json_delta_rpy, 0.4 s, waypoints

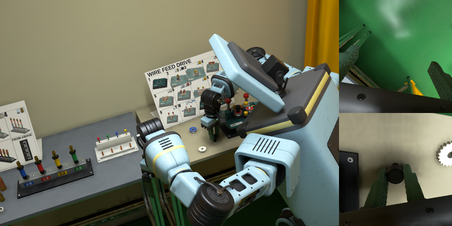R 462 -114 30, 0 0 -100, 32 95 0, 24. L 373 421 248, 0 0 -100, 0 100 0, 110. Base. Camera -248 1123 1118, 51 -67 -54, -84 -53 -14

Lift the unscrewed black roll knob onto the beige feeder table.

{"right": {"position": {"x": -0.4, "y": -0.9, "z": -1.0}, "rotation": {"roll": 0.0, "pitch": 0.1, "yaw": 0.0}, "grip": 0.36}, "left": {"position": {"x": 0.2, "y": 0.2, "z": 0.6}}, "base": {"forward": 0.0, "left": -0.1, "turn_left": 0.0}}
